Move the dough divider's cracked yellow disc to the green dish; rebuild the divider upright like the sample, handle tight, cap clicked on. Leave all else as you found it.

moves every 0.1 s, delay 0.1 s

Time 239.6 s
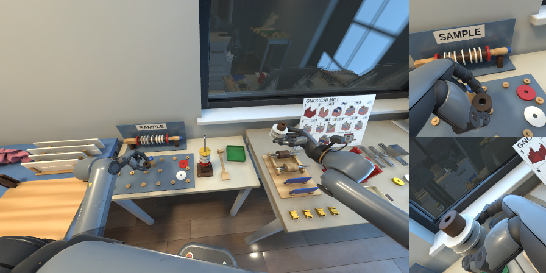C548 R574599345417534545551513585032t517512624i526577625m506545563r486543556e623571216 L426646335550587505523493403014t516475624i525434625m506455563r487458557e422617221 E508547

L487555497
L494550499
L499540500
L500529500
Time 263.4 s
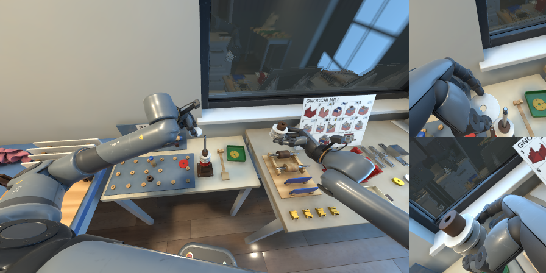C548 R575599345417534545551513585032t516513623i526577625m506545563r486543556e624571216 L488596350541591503524492403022t516482623i526431624m506455564r486458557e396582289 E508547

L527504502
L520509501
L508514500
L501515499
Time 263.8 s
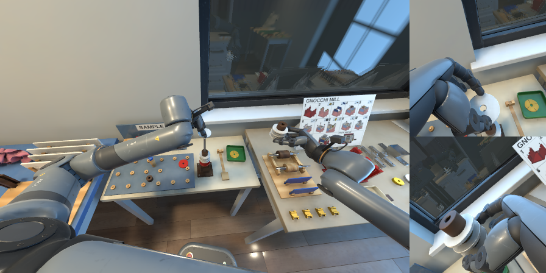C548 R574599345417534545551513585032t516513623i526577625m506545563r486543556e623571216 L497599351541591503524492403022t516482623i526431624m506455563r486458557e403585294 E508547

L499514499
L499514499
L500515500
L500518500e497502495
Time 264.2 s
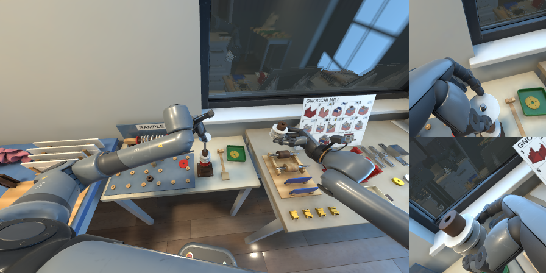C548 R575599345417534545551513585032t516513623i526577625m506545563r486543556e624571216 L497605351541591503524492403022t516482623i526431624m506455563r486458557e403587292 E508547

L500524500
L499529500
L500534499
L500534499
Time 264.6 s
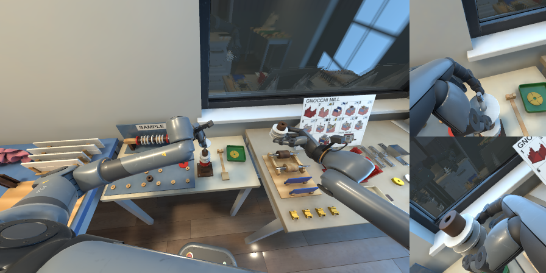C548 R575599345417534545551513585032t516513623i526577625m506545563r486543556e624571216 L497618351541591503524492403022t516482623i526431624m506455563r486458557e402591288 E508547

L500531500
L500524500
L499516500e500502497
L499508499
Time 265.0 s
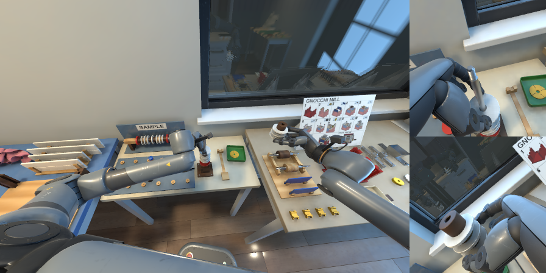C548 R574599345417534545551513585032t516513623i526577625m506545563r486543556e623571216 L497629351541591503524492403022t516482623i526431624m506455563r486458557e402594285 E508547

hold
hold
hold
L500499500500500501500t502494499i500506499m500500501
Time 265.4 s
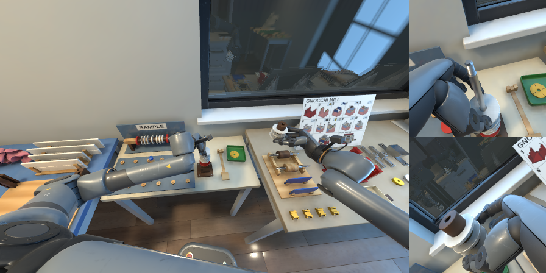C548 R574599345417534545551513585032t516513623i526577625m506545563r486543556e623571216 L497630350541591503524492403022t516482623i526431624m506455563r486458557e402594285 E508547

Lt501501500i500497500m500501505r500501504
L500500500t501509500i501487500m500501509r500503507
Lt500512500i501483500m500499508r500501506
Lm500499506r500500506
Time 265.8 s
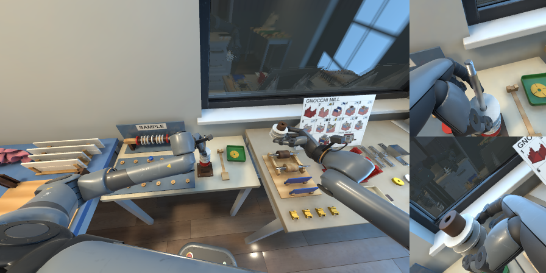C548 R574599345417534545551513585032t516513623i526577625m506545563r486543556e623571216 L497630351541591503524492403033t517488623i527420625m506456571r487460563e402594285 E508547

Lm500500504r500500504
hold
hold
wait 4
L495499499
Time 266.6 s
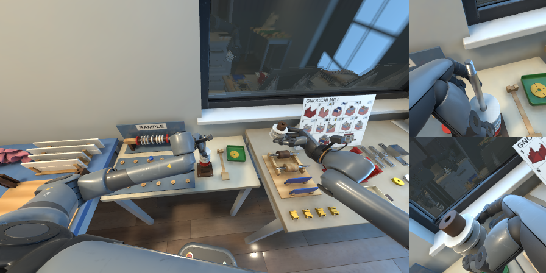C548 R574599345417534545551513585032t516513623i526577625m506545563r486543556e623571216 L497630350541591503524492403042t516493623i527414625m506456575r487460567e402594285 E508547

L486498498
Rt506527495i498472493 L475497497
L465497496
L457501494500500499500e467478474
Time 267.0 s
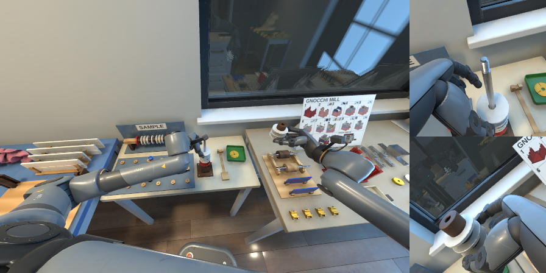C548 R574599345417534545551513585032t517513623i526577625m506545563r486543556e623571216 L489629350541591503524492403042t517493623i527414625m506456575r487460567e394590279 E508547

L451509491500500498500e464473466
L447518489501500498500e465470460
L444524487501500498500
L443526486501500498500
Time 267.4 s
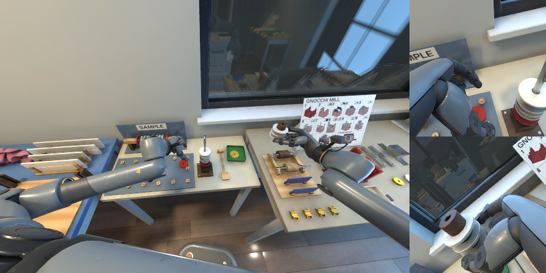C548 R574599345417534545551513585032t518513624i526577625m506545563r486543556e623571216 L471633346543590503524492403042t517493623i527414625m506456575r487460567e383581267 E508547

L443527486501500497500
L443528486501500497500
L442528486501500497500
L443528486501500497500
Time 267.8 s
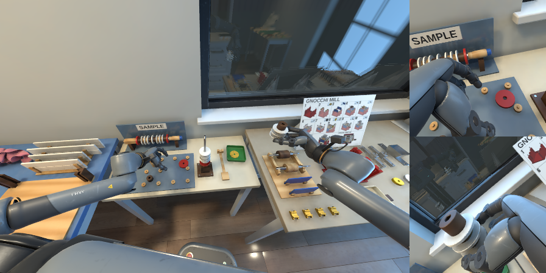C548 R574599345417534545551513585032t518513624i526577625m506545563r486543556e623571216 L446644340546589504523493403042t517493623i527414625m506456575r487460567e374568251 E508547

L445528486
Rt503527495 L456527489501500498500
L478525495
L493519499500499500500
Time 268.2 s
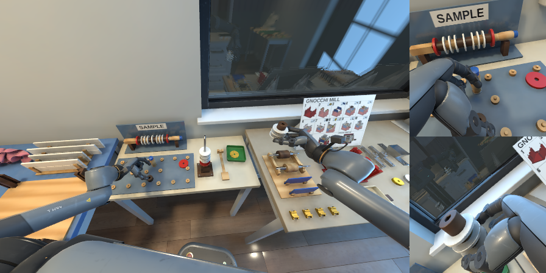C548 R575599345417534545551513585032t517513624i526577625m506545563r486543556e624571216 L423656335550587505523493403042t517493623i527414625m506456575r487460567e373566240 E508547

L500508501
hold
hold
hold
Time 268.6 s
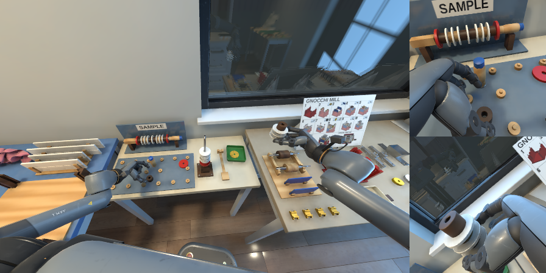C548 R574599345417534545551513585032t516513623i526577625m506545563r486543556e623571216 L422661334550587506523493403042t517493623i527414625m506456575r487460567e374570238 E508547

L500506499t500493500i499506500
L500514499
L500520499i499506500
L500522499i499505500
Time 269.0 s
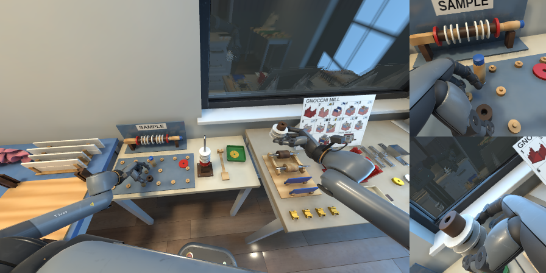C548 R574599345417534545551513585032t516513623i526577625m506545563r486543556e623571216 L422665334550587506524493403033t517488623i527419625m506456575r487460567e376575238 E508547

L500519500t500498500
L501515499t500498500
L500508500t500496500i499505500m500500499r500500499
Lt500499500i500500501m500499500r500499500
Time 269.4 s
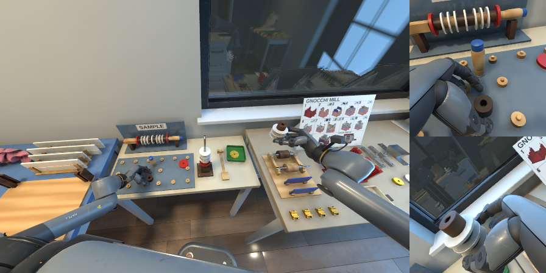C548 R575599345417534545551513585032t516513623i526577625m506545563r486543556e624571216 L422672334550587506523493403029t517486623i526423625m506456575r487460567e378580238 E508547

L500500500i500499500m500500501r500499500
Lm500500501r500500501
Lt500498500i500504500
Lt500495500r500501500
Li499505500
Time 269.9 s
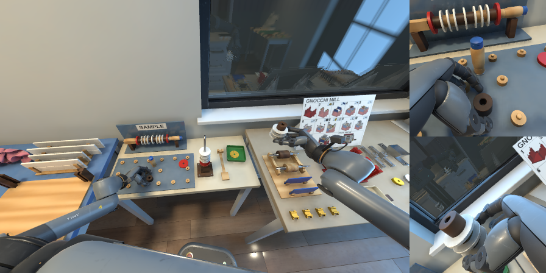C548 R574599345417534545551513585032t516513623i526577625m506545563r486543556e623571216 L422673334550587506524493403026t517483623i526426625m506456575r487460567e378581238 E508547

Rt506527495 Lt500496500i499506500
Lt500496500i499506500
Li499505500
Lt500496500i499506500
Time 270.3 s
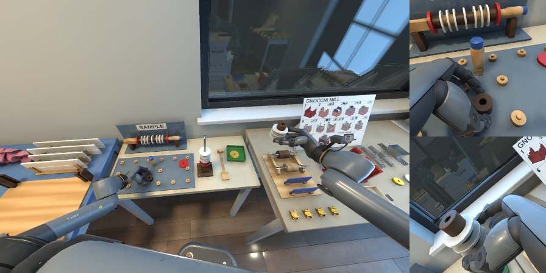C548 R574599345417534545551513585032t517513624i526577625m506545563r486543556e623571216 L422673334550587506524493403017t517478623i525432625m506456575r487460567e378581238 E508547

Lt500499500i500503499m500500499
Lt501493499i500508498m500500498r500499498
Lt501487497i499512496m500500497r500500497
Lt502485497i499513496m500500497r500500497
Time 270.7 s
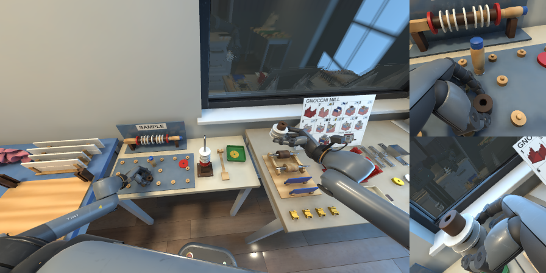C548 R574599345417534545551513585032t517513624i526577625m506545563r486543556e623571216 L422673334550587506524493403016t517478624i525435625m506456574r487460566e378581238 E508547

Lt502485497i499515496m500500497r500500497
Li499515495m500500497r500500497
Lm500500497r500500497
Lm500500497r500500497
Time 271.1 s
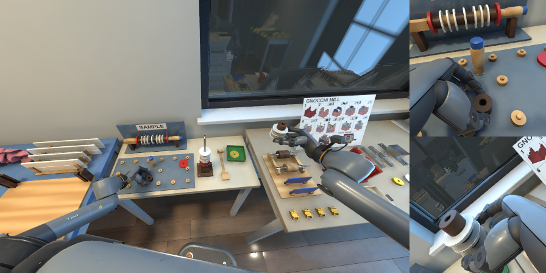C548 R574599345417534545551513585032t517513624i526577625m506545563r486543556e623571216 L422673334550587506524493403014t516477623i525435625m506456571r487460562e378581238 E508547

hold
Lm500500497r500499497
L500499500
L500491500m500500497
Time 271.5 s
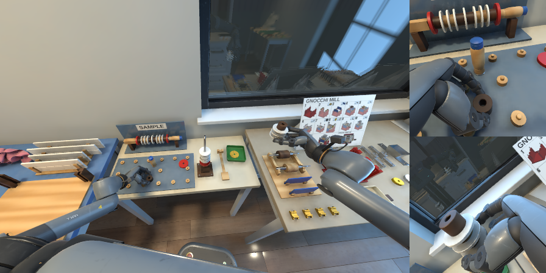C548 R574599345417534545551513585032t517513624i526577625m506545563r486543556e623571216 L422673334550587506524493403014t515477623i525436625m506456566r487459558e378580238 E508547

Rt503527495 L502480500m500500497r500499499
L513468502e491477504
L526458506e491474511
L535454508e492474515
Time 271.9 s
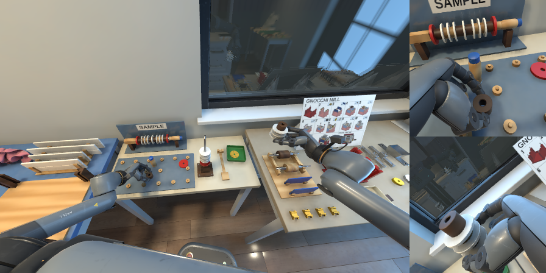C548 R575599345417534545551513585032t516513623i526577625m506545563r486543556e624571216 L427660335549587506524493403014t515477623i525436625m506456563r487458557e375572240 E508547

L540454509e495479519
L541455509500501500500e496481520
L542454509e498483524
L541455509t504485497i499514496m500499500r500499499e500487525
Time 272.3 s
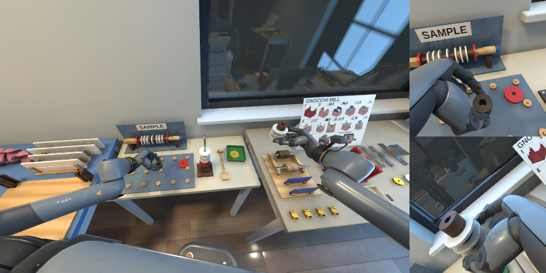C548 R574599345417534545551513585032t516513623i526577625m506545563r486543556e623571216 L443642338549587506523493403014t515477623i525436625m506456563r487458557e373565246 E508547

L541455509e502492526
L542454509e504499527
L542454509e506505529
L542454509e510511533
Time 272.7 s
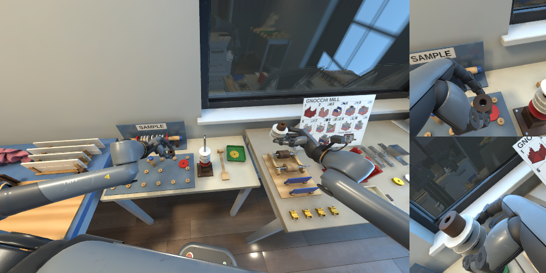C548 R574599345417534545551513585032t516513623i526577625m506545563r486543556e623571216 L463620343549587506523493403015t516477623i525435625m506455563r486457556e375563261 E508547

L541454509e513514536
Rt506527495 L541455508e518516540
L538458508e521513541
L529467506e518507533
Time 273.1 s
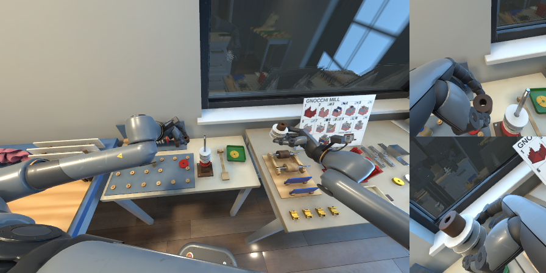C548 R574599345417534545551513585032t517513623i526577625m506545563r486543556e623571216 L480601347549587506523493403015t516477623i525435625m506455563r486457556e382569277 E508547

L519479504
L509490502
hold
L499499500
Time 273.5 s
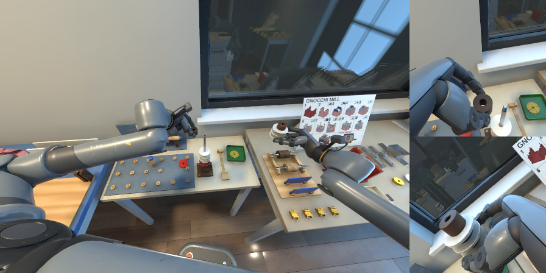C548 R574599345417534545551513585032t517513623i526577625m506545563r486543556e623571216 L486595348549587506523493403015t516477623i525435625m506455563r486457556e386570284 E508547

L499499500500500499500
L500500500
hold
L501500500
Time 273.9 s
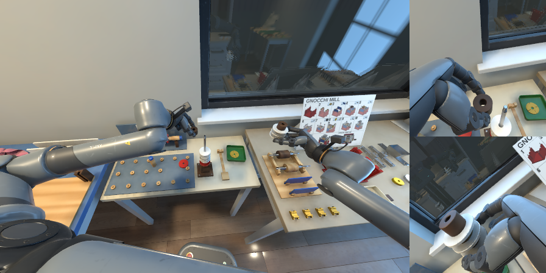C548 R574599345417534545551513585032t517513623i526577625m506545563r486543556e623571216 L485595348550587506523493403015t516477623i525435625m506455563r486457556e386570283 E508547

L506500501
L513501502
L522502504
L528504505499500501500
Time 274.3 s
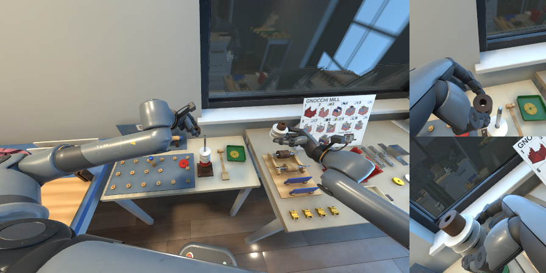C548 R575599345417534545551513585032t517513623i526577625m506545563r486543556e624571216 L491596349550587506523493403015t516477623i525435625m506455563r486457556e390573288 E508547

L521509504
L510514502
L502515500
L499514499
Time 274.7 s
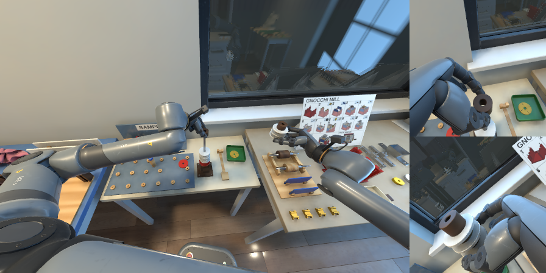C548 R574599345417534545551513585032t517513623i526577625m506545563r486543556e623571216 L497600350549587505523492403015t516477623i525435625m506455563r486457556e395577292 E508547

L499513499t505485496
L500514500
L501517500e499504496
L501522500e499506495
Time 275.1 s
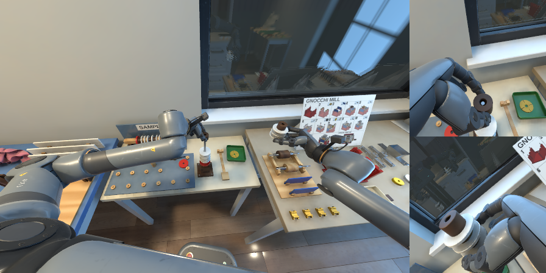C548 R574599345417534545551513585032t517513623i526577625m506545563r486543556e623571216 L497606350549587505523492403015t518476623i525435625m506455563r486457556e395579291 E508547

L499528500t502485497i499515495e500510493
L499532500e501513491
L500534500e501513491
L501531500e502512493
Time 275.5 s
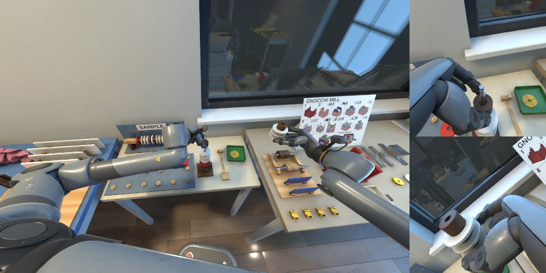C548 R575599345417534545551513585032t517513623i526577625m506545563r486543556e624571216 L497621350549587505523492403015t517477623i525435625m506455563r486457556e396585287 E508547

L500524499
L499516499
L500507500
L500502500
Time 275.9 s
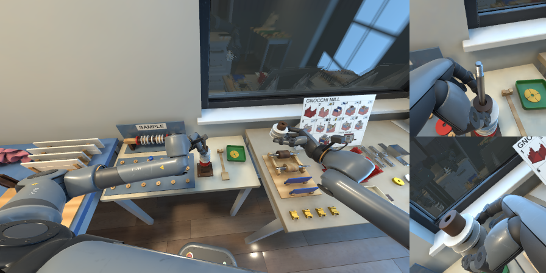C548 R574599345417534545551513585032t517513623i526577625m506545563r486543556e623571216 L497628350549587505523492403015t517477623i525435625m506455563r486457556e397588285 E508547

hold
Rt504527495i498473493
Lt502489498i499511497
Lt501496499i500504499
Lt500501500i500499500
Lt500501500i500499500
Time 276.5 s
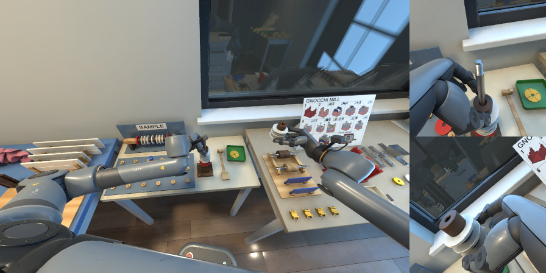C548 R574599345417534545551513585032t517513623i526577625m506545563r486543556e623571216 L497628350549587505523492403016t517477623i525434625m506455563r486457556e397588285 E508547

Lt500502500i500498500
Lt500502500i500498500
Lt501505500i501493500m500500502r500501502
Lt500510500i501488500m500501506r500501505
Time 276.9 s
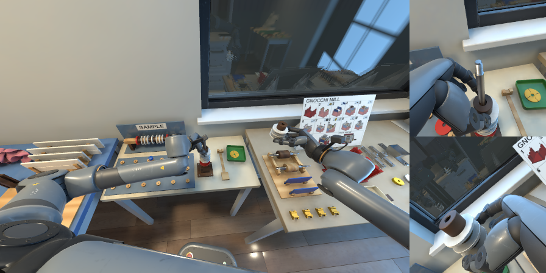C548 R574599345417534545551513585032t517513623i526577625m506545563r486543556e623571216 L497628350549587505523492403019t516479623i525432625m506455563r486457556e397588285 E508547

Lt500514500i501485499m500502507r500501505
Lt500515500i502485499m500501507r500501505
Lt500509500m500500505r500501505
Lm500499504r500501505
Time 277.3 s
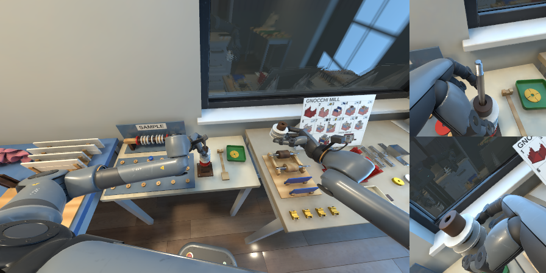C548 R574599345417534545551513585032t517513623i526577625m506545563r486543556e623571216 L497628350549587505523492403043t517495624i527414625m506457572r487459562e397588285 E508547

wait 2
Lt500499500
hold
L498500499
R497500500 L491499499
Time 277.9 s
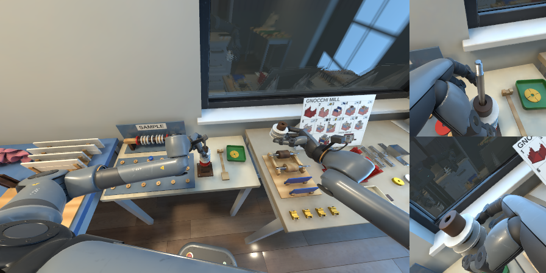C548 R574599345417534545551513585032t517513623i526577625m506545563r486543556e623571216 L497628350549587505523492403046t517497624i527411625m506456575r487459566e396588285 E508547

R494499500 L482497498
R489499500500501500500 L471497497
R483499500 L465500497e475478481
R477499501500502500500 L464513503500501501500e479481482
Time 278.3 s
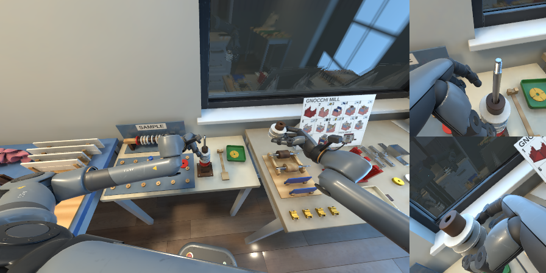C548 R571599345418534545552513585032t517513623i526577625m506545563r486543556e621577216 L487628349549587505523493403046t517496624i527411625m506456575r487459566e388581279 E508547

R473499501500502500500 L465529510500503502500e487489486
R469500502500502500500 L469543516500504503500e495500491
R465499502500502500500 L472550518500504504500e502508496
R464499502500502500500 L475552518500504504500e506512499
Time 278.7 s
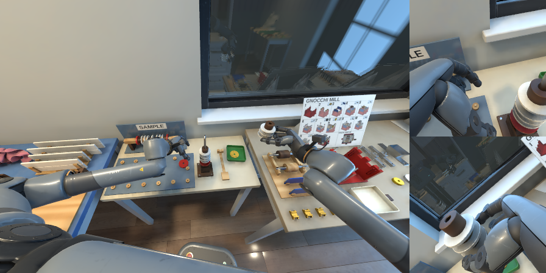C548 R561599346419534547554513583032t517513623i526577625m506545563r486543556e617588218 L474639353547588503520493402046t517496624i527411625m506456575r487459566e385579275 E508547

R463499501500502500500 L477550516501503504500e509515500
R464499501500503500500 L486539510501502502500
R465500501 L495526504
R464499501501502500500 L499514500
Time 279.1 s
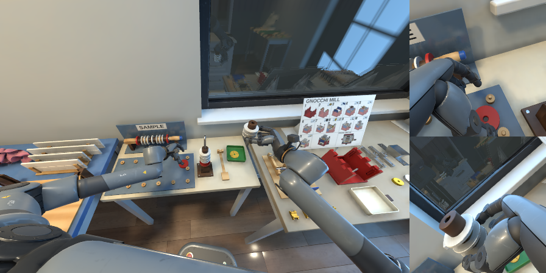C548 R543599347421534551558513581032t517513623i526577625m506545563r486543556e604605225 L465661359543590501515494401046t517496624i527411625m506456575r487459566e389586274 E508547

R465499501500502500500e474522515
R467499501500502501500e476518515
R470500501500502500500e478515513
R476500500500502500500e481511510
